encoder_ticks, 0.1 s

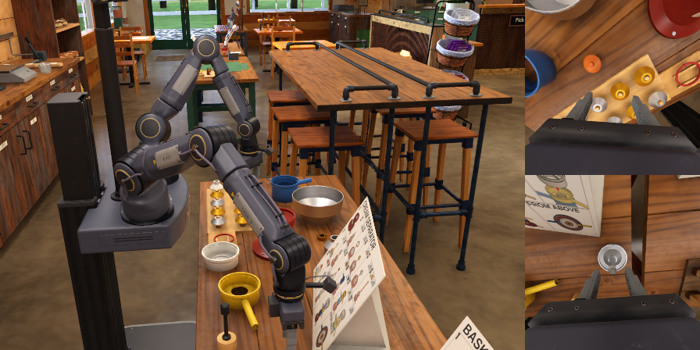R joints 39 53 -25 57 9 56 -56, 416 -649 851, 0 0 -100, 0 -100 0, 45. L joints -5 37 -6 117 -34 31 -10, 401 199 882, 0 0 -100, -64 -77 0, 72. Torso joints 563. Base. Camera 272 -1530 1602, 9 93 -37, 99 -11 -2
2495,2648,1766,2700,2148,2690,1412,45,1993,2466,1977,3381,1666,2397,1931,72,563,0,0,2048

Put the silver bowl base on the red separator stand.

2507,2678,1773,2691,2152,2667,1410,45,1994,2466,1978,3381,1666,2397,1931,72,563,0,0,2048
